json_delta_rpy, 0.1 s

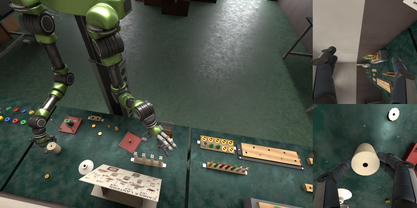R 523 -112 69, 0 0 -100, -87 -49 0, 56, tips 0 -37 146, 12 36 147, -12 36 146. L 339 664 411, 49 86 -14, -8 -12 -99, 126, tips 0 75 145, 12 -74 147, -12 -74 147. Base. Camera 618 694 1176, -54 -21 -81, -40 92 3

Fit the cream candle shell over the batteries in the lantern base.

{"right": {"position": {"x": -0.3, "y": 0.3, "z": 4.1}, "grip": 0.31, "thumb": {"thumb_x": 0.0, "thumb_y": 1.5, "thumb_z": 0.0}, "index": {"index_x": 0.0, "index_y": -0.9, "index_z": 0.0}, "middle": {"middle_x": 0.0, "middle_y": -1.4, "middle_z": 0.0}}}
